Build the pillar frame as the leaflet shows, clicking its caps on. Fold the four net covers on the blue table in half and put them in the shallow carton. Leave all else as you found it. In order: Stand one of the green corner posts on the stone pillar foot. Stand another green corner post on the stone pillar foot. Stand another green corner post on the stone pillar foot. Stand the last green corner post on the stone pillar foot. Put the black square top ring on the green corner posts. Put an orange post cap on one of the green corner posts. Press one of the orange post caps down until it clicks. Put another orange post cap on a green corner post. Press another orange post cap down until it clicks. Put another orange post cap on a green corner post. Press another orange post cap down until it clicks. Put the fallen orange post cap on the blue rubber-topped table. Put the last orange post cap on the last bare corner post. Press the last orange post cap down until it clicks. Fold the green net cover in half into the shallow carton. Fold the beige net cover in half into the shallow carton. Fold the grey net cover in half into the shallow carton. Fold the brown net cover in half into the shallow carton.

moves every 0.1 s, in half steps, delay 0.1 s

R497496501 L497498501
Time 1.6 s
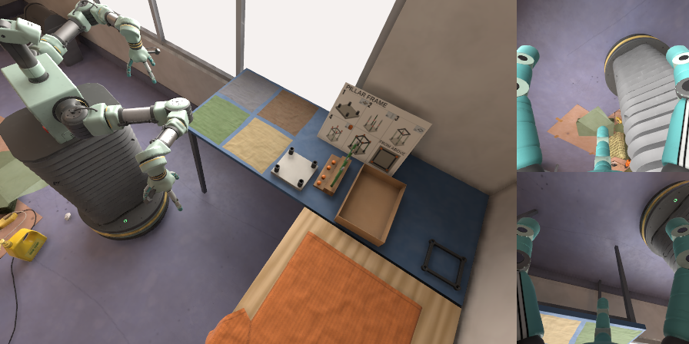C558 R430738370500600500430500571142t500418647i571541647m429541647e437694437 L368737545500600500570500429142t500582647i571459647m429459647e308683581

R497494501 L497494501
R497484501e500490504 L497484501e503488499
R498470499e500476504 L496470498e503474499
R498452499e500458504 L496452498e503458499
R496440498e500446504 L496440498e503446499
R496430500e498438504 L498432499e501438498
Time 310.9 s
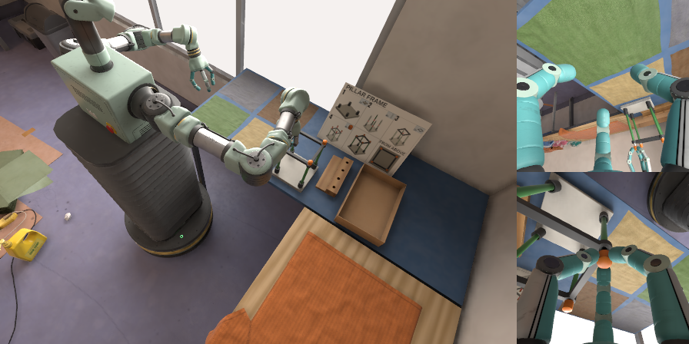C558 R543712419500600500416500554014t500486646i515508646m488508646e512661356 L452727515530591470559508581070t500543647i537479647m463479647e369693550

R497506501
R496504500i495499498
hold
hold
hold
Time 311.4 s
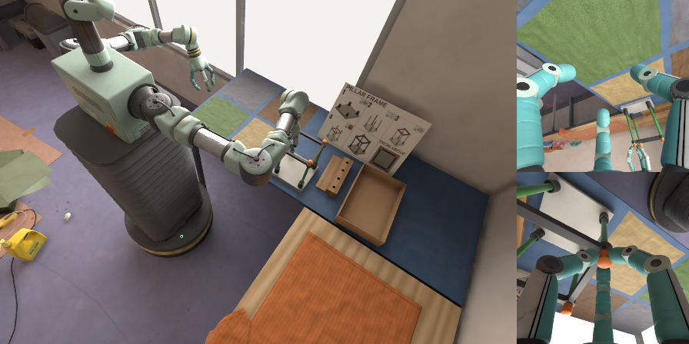C558 R543714419500600500416500554014t500486646i514509646m487508647e512661356 L452727515530591470559508581070t500543647i537479647m463479647e369693550

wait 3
R497496501
hold
hold
Rt500502499i498499499m503498498
Rt500499500i499500500m501500500
Rt500498500i501501500m499501500
Rt500497500i503502500m498501500
Rt500496500i504502500m497502500
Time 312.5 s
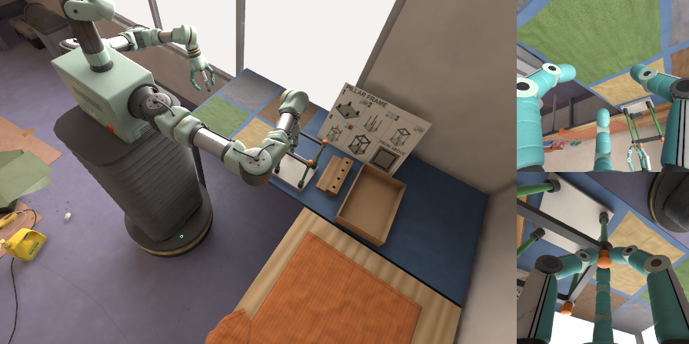C558 R543714420500600500416500554016t500485647i515509646m486508647e512661356 L452727515530591470559508581070t500543647i537479647m463479647e369693550

Rt500495500m496502500
Ri501500500
hold
hold
hold
R497488501
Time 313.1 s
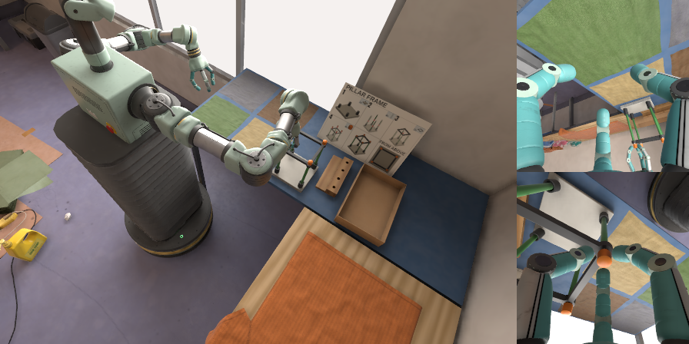C558 R543714420500600500416500554025t500479647i518510646m482511647e512661356 L452727515530591470559508581070t500543647i537479647m463479647e369693550

R496480500
R496474500
R496474498
R496480498
hold
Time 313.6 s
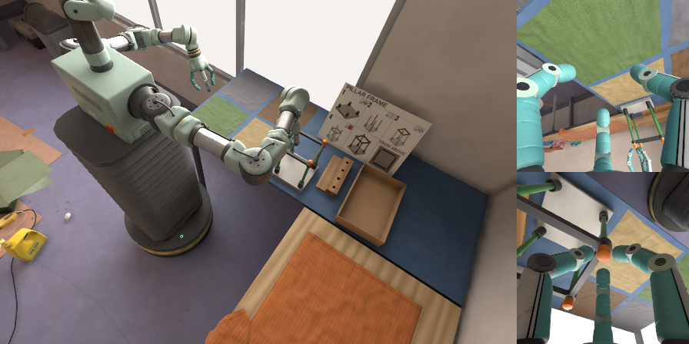C558 R543710420500600500416500554025t500479647i518510646m482511647e512661356 L452727515530591470559508581070t500543647i537479647m463479647e369693550

hold
hold
R497496501t500504500i497498500m504497500
Rt500505500i496498500m505497500
Rt500505500i496498500m505497500
Rt500505500i496498500m505497499
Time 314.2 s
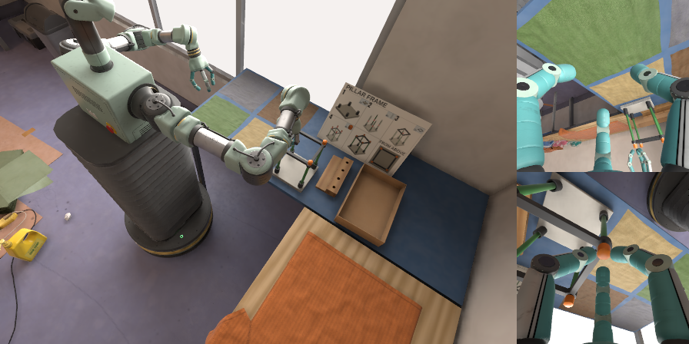C558 R543710420500600500416500554018t500483647i515509646m485509647e512661357 L452727515530591470559508581070t500543647i537479647m463479647e369693550

Rt500505500i496498500m505497499
Rt500505500i496498500m505497500
Rt500505500i496497500
Rt500505500i496497500m504498500
Rt500505500i496497500m505497500
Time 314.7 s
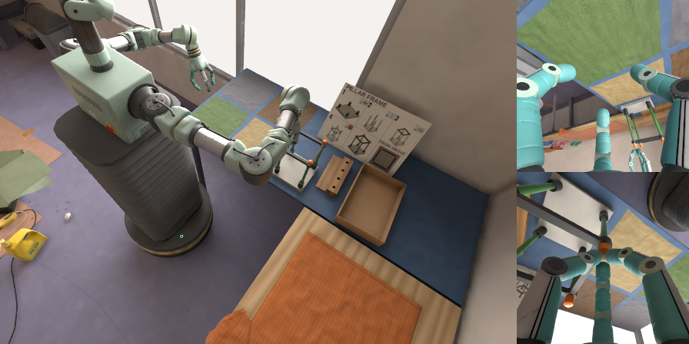C558 R543710420500600500416500554004t500491647i510506647m492505647e512661357 L452727515530591470559508581070t500543647i537479647m463479647e369693550

Rt500505500i496497500
Ri495497500
Rt500504498i495497498m505496497
Rt500506497i494497496m507495496
Ri495497496m507496496
Rt500506497i494497496m507495496
Ri494496497m507495496
hold
R496498498
R496504498
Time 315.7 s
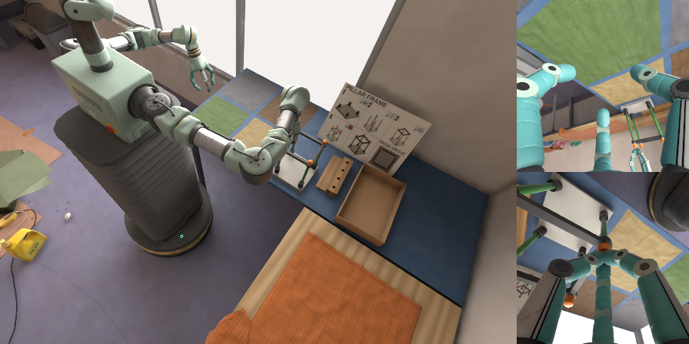C558 R543710420500600500416500554000t500494647i507504647m494504648e512661357 L452727515530591470559508581070t500543647i537479647m463479647e369693550

R496508498m507496496
R496508500
R497508501i494497497
R498510499t500508496i491495495m510494494
R499514497
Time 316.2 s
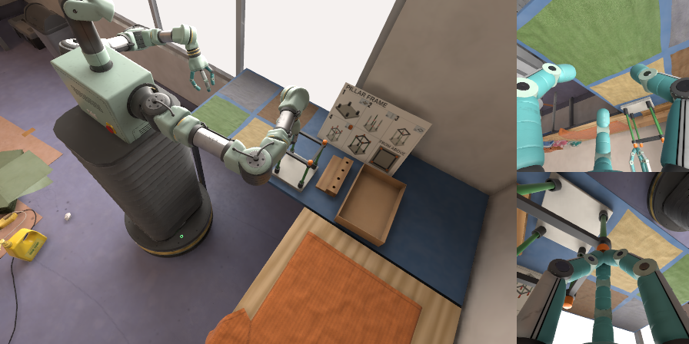C558 R543711420500600501416500554000t500494647i507504647m494504648e512661356 L452727515530591470559507581070t500543647i537479647m463479647e369693550

R499516497
R499520497
R499522497
R499526497
R500528496
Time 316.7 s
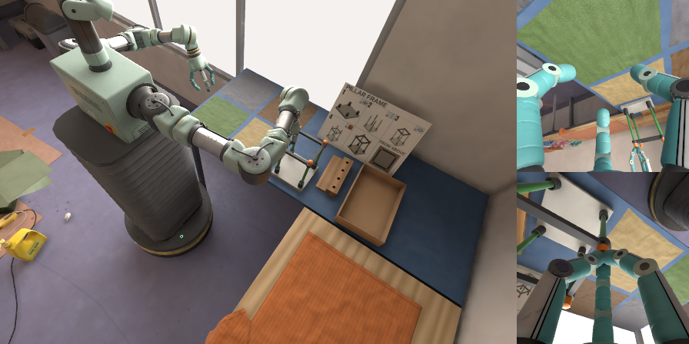C558 R543711420501600501416500554000t500494647i507504647m494504648e512661357 L452727515530591470559507581070t500543647i537479647m463479647e370693550

R498528495
hold
hold
hold
R501522494
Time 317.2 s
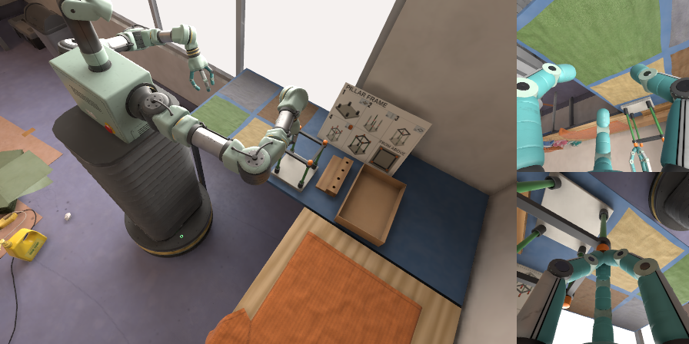C558 R543711420501600501416500554000t500494647i507504647m494504647e512661357 L452727515530591470559507581070t500543647i537479647m463479647e370693550

R501516494
R501510494
R499502493 L501498498
R498496495
R498492495
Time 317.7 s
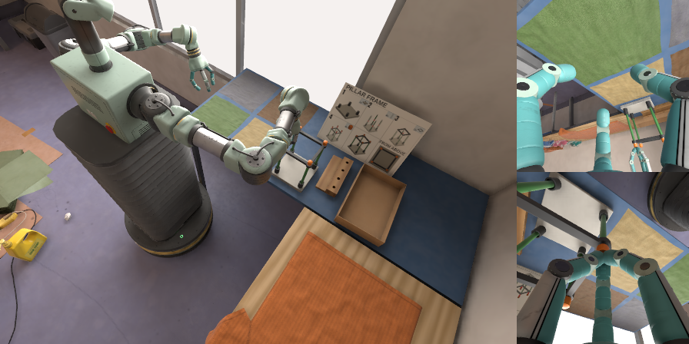C558 R543711420500600501416500554000t500494647i507504647m494504647e512661357 L452727515530591470559508581070t500543647i537479647m463479647e370693550

R497490496
hold
Rt500508496i491494495m510493494
Rt500509496i490494494m511492494
Rt500510495i488493493m512492493
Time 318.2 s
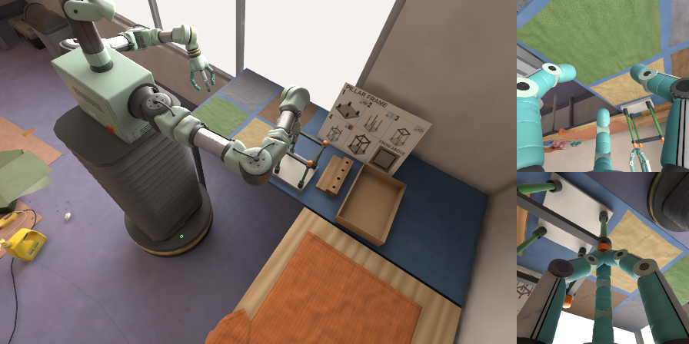C558 R543710419500600500416500554000t500494647i507504647m494504647e512661356 L452727515530591470559508581070t500543647i537479647m463479647e369693550

Rt500511494i487493492m514491491
Rt500508495i490494493m511493492
Rt500499498i499499497m502498496
Rt500488499i509505499m490505499
Rt500485500i512507500m487507500
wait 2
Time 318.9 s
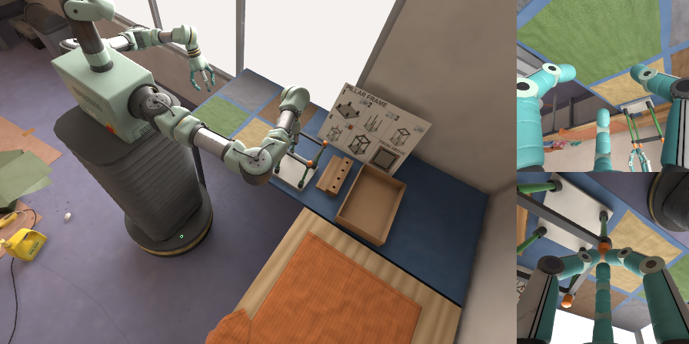C558 R543710419500600500416500554013t500485646i512507646m488507646e512661356 L452727515530591470559508581070t500543647i537479647m463479647e369693550

hold
hold
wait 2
R496506500
R496516500
R496526500
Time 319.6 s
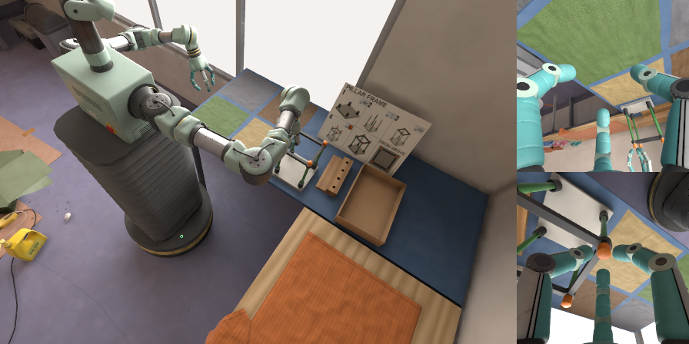C558 R543711420500600500416500554027t500478647i519511647m481511647e512661357 L452727515530591470559508581070t500543647i537479647m463479647e369693550

R496526498
R498518499
R498508499
hold
hold
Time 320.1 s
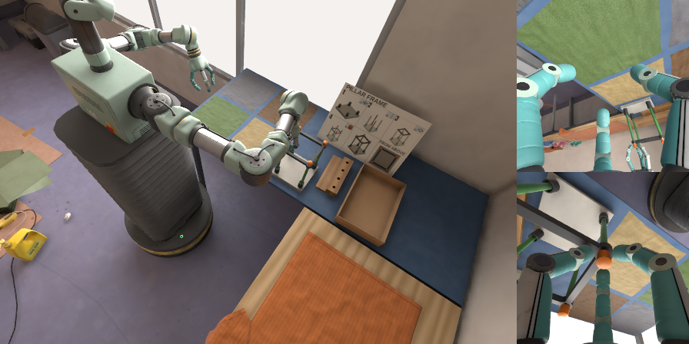C558 R543715420500600500416500554027t500478647i519511647m481511647e512661356 L452727515530591470559508581070t500543647i537479647m463479647e369693550

hold
Rt500506500i496498500m505497500
hold
Rt500506500i496498500m505497500
Rt500504500i496498500m504497500
Rt500501500i498499500m501499500
Rt500504498i495497498m505497497
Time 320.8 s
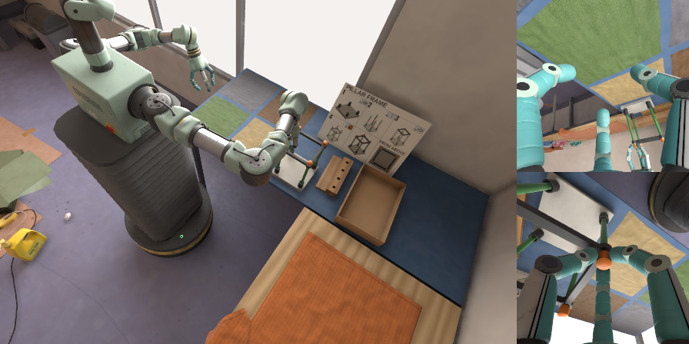C558 R543715420500600500416500554016t500485647i515509647m486508647e512661356 L452727515530591470559508581070t500543647i537479647m463479647e369693550

Ri495497497m506497496
Rt500505498i494497497m506496497
hold
R496496500i495497498
hold
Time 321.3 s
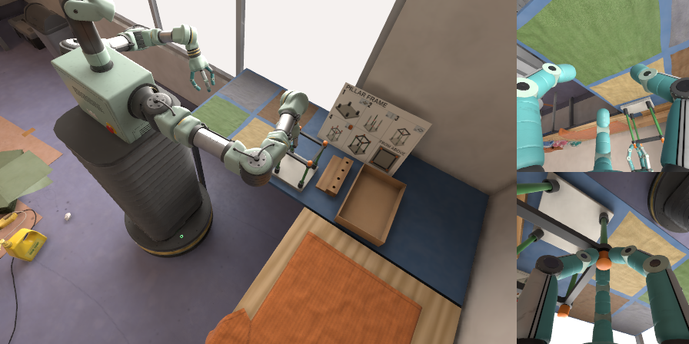C558 R543715420500600500416500554014t500486647i514508646m487507647e512661356 L452727515530591470559508581070t500543647i537479647m463479647e369693550

Rm506497497
hold
hold
hold
R498494499
R498492499
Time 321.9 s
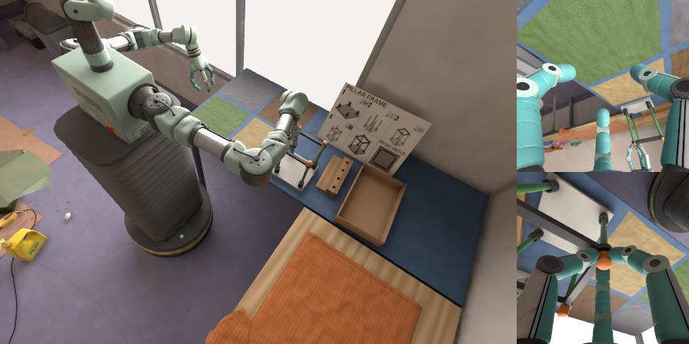C558 R543715420500600500416500554013t500486647i514508647m488507647e512661356 L452727515530591470559508581070t500543647i537479647m463479647e369693550

hold
R496492500
R496494500
Rm505498498
hold
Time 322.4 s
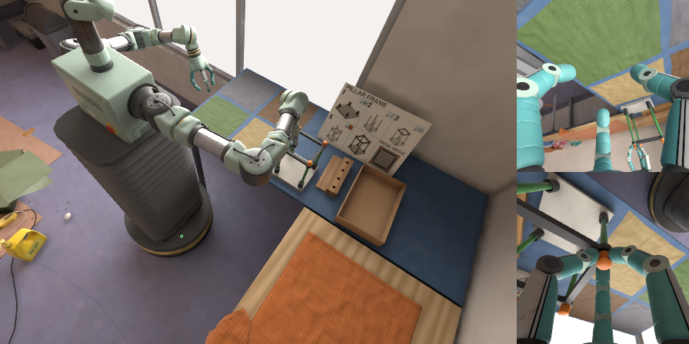C558 R543715420500600500416500554013t500486647i514508647m488507647e512661356 L452727515530591470559508581070t500543647i537479647m463479647e369693550

hold
R498498499
R498500499
hold
R496500500
R496500500
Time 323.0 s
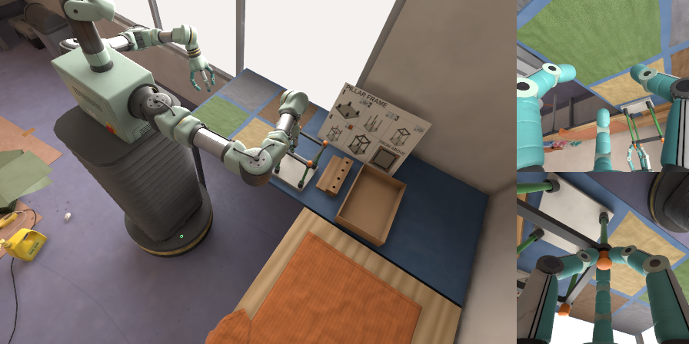C558 R543715420500600500416500554014t500486647i514508647m488508647e512661356 L452727515530591470559508581070t500543647i537479647m463479647e369693550

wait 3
Rt500502499i497498499m503499499
Rt500499500i499500500m501500500
Rt500498500i501501500m499501500
Rt500497500i503501500m497501500
Rt500496500i504502500m496502500
Rt500493500i506503500m493504500
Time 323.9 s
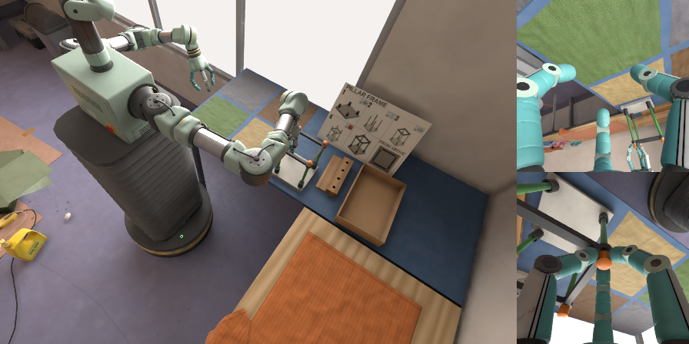C558 R543715420500600500416500554017t500484647i516509647m486508647e512661356 L452727515530591470559508581070t500543647i537479647m463479647e369693550

Ri503502500m495503500
hold
hold
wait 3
R498470499t500492500i507504500m493504500
R498444499t500484500i514508500m486508500
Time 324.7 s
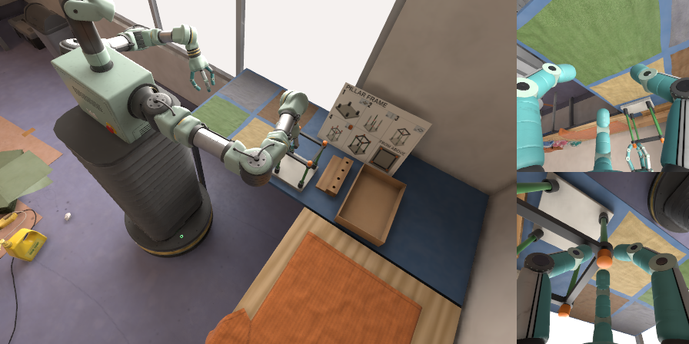C558 R543715420500600500416500554029t500477647i520511647m480512647e512661356 L452727515530591470559508581070t500543647i537479647m463479647e369693550

R497422501t500481500i516510500m483509500
R496420500
R496442500
R496466500
hold
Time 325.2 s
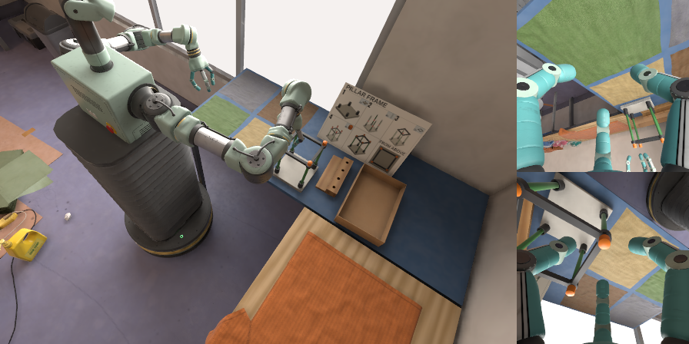C558 R543703420500600500416500554068t500457647i536521647m463521647e512660357 L452727515530591470559508581070t500543647i537479647m463479647e369693550

hold
hold
R478500520500484500500t500504500i496497500m504498500 L496502500501494503500t500495500i496502500m504502500
R460504540500468500500t500506499i492495498m508496498 L494506499500486504500t500497499m504502499
R444506558500454500500t500522494i473484490m527485490 L492512498501476507500t500494499i492504499m508504499
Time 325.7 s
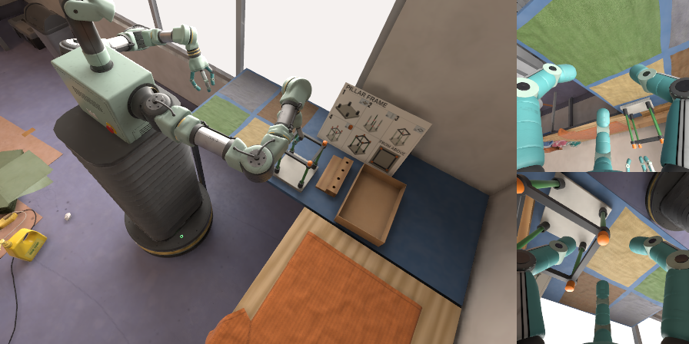C558 R542702421500600500414500551066t500459647i535521647m464520647e513660358 L452727515529591471557508582066t500541647i536479647m464479647e369693550

R441508564500450500500t500505499i493496498m507496498 L491514500500470509500t500499500i499501500m501501500
R440508566500448500500t500497501i506503502m495503502 L491516500500464509500t500495500i495503499m505503500
R440508566500448500500t500490503 L491518500501462512500t500500501i501499500m499499500
R438508565500448500500e522490552 L490520497501462512500m499499500
R438508565500448500500e521486554 L490520497501462512500t500502500
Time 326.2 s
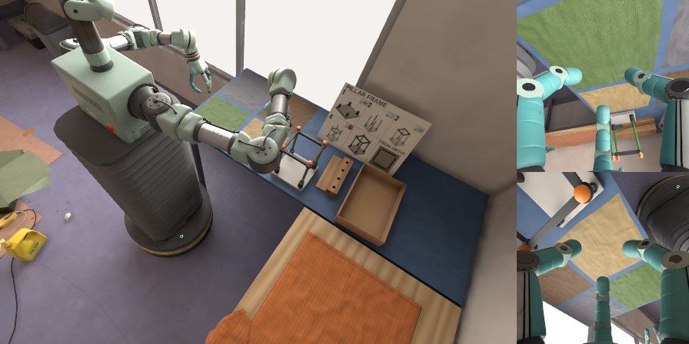C558 R531704434500600500402500518056t500463646i531518646m469518646e517659365 L451731515529593477537511592056t500537647i531482646m469482646e369692550

R438506565500448500500e523490555 L490520497501462512500
R438508565500448500500e522492561 L489520499501460512500
R440508566500448500500 L491518500501460512500
R440508566500448500500 L491520500501462512500
R440506566502448501500 L491520500501462512500
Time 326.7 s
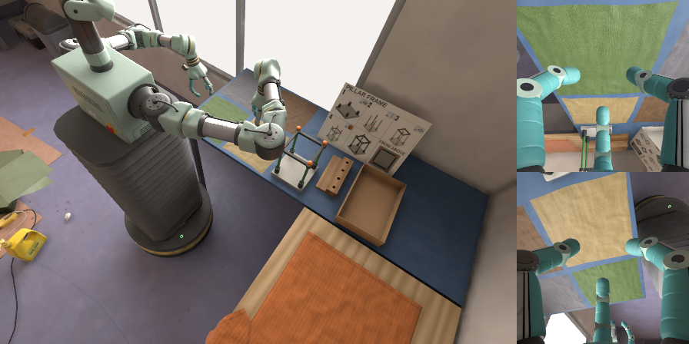C558 R519707448500600499402500481059t500462646i533519647m468519647e521657377 L449736515526595485509513599060t500538647i532481646m467481646e370691550

R439510563502450501500 L491520500499462511500
R444526558502452501500 L491518500499462511500
R449544552500454500500 L492518498501462512500
R454558548500454500500 L490520497500462513500
R455564546500454500500 L492520498500462513500
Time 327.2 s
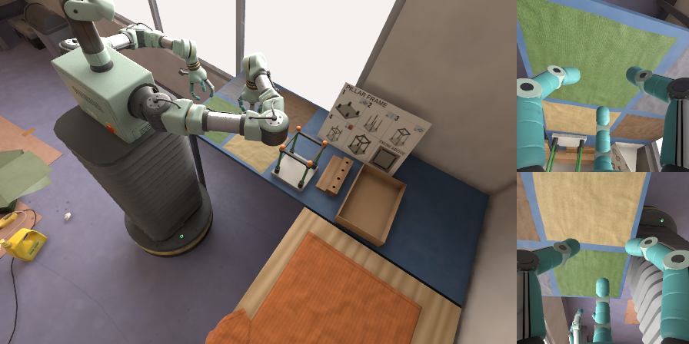C558 R508712460500600499414500449059t500462646i533519647m468519647e524657391 L448740515521597492481512597060t500538647i532481646m467481646e372689550

R458566545500454500500 L491520500501460512500e514502494
R456566544500454500500 L491520500501460512500
R456566544502456501500 L489520499501460512500
R455566546502456501500 L491520500501462512500
R455566546502456501500 L491520500501462512500
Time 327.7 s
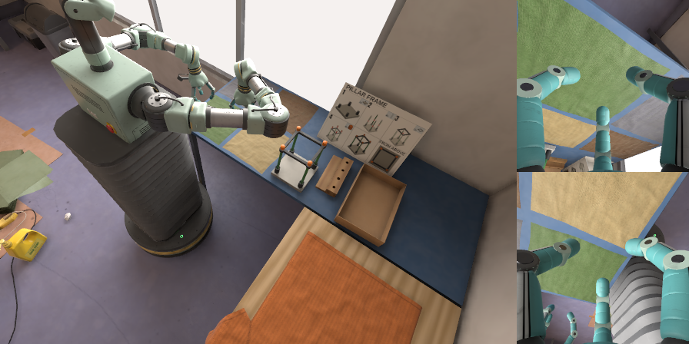C558 R500726470500600499435499424059t500462646i533519647m468519647e525662404 L446745516514599497454509588060t500538647i532481646m467481646e375689549

R455566546500456500500 L492520498501462512500
R457564547501456498500 L492520498499462511500
R458566545501454498500 L491520500499462511500
R458566545501454498500 L491518500499462511500
R456566544500454500500 L491518500501462512500
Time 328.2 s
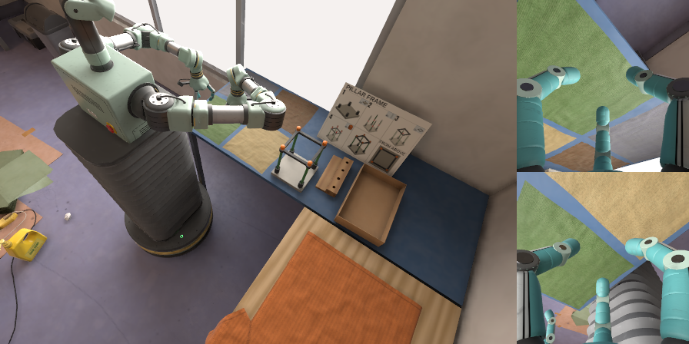C558 R491740480500600499463499407059t500462646i533519647m468519647e524669417 L445750516507600499431505572060t500538647i532481646m467481646e379687548

R456566544500456500500 L493516501501468512500
R459564544502458501500 L494516499500474509500
R468562530502470501500 L494526499
R482560517 L496540500
R491558504 L496552498500498500500
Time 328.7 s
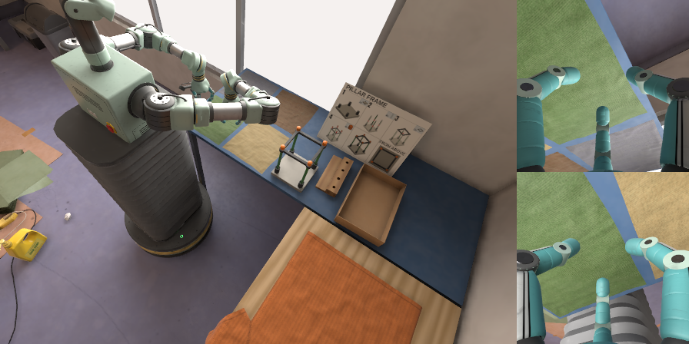C558 R484754488500600499490499400059t500462646i533519647m468519647e520677430 L444754516500600500418500558060t500538647i532481646m467481646e382687547

R496554498 L498554499
R498538499 L496538498
L498520499
hold
hold
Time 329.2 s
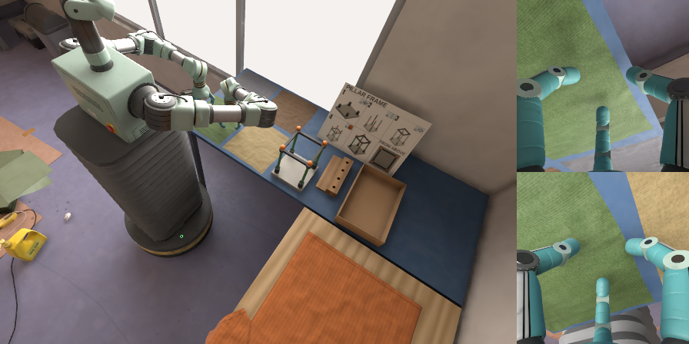C558 R483763488500600500491500400059t500462646i533519647m468519647e519683431 L444763516500600500418500557060t500538647i532481646m467481646e381693545

hold
R498502499 L498502499
R498506499 L498506499
R498510499 L498510499
R498512499 L496512498e497518494
R498512499 L496512498e497520494
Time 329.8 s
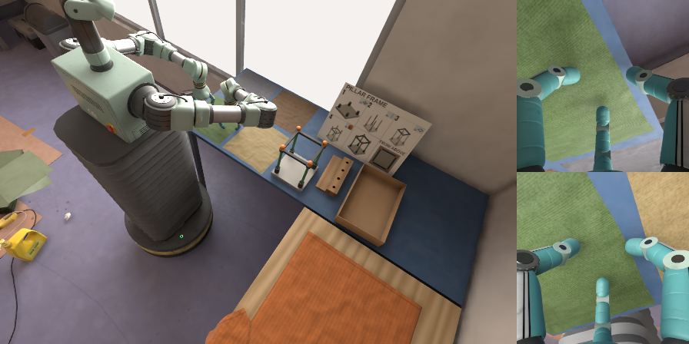C558 R484765488500600500491500400059t500462646i533519647m468519647e519684431 L444764516500600500418500557060t500538647i532481646m467481646e381694545

R498510499e496504507 L496510498
R496506498e498498508 L497506501
Re498498508
Li501500501m500500501
Ri500501500
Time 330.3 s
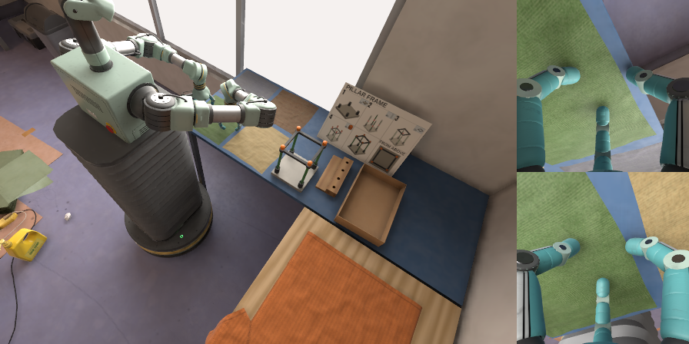C558 R483766488500600500491500400059t500462646i533518646m468519646e518684432 L444766516500600500418500558060t500538647i532481646m467481646e380697544

hold
Lm499500501
Rt500505500i496498500m503498500 Lt500495500i496502500m504503500
R498502499
L497500501t500495500i496502500m504503500
Rt500505500i496498500m504497500 Lt500495500i495502500m505503500
Rt500505500i496498500 Lt500495500i495502500
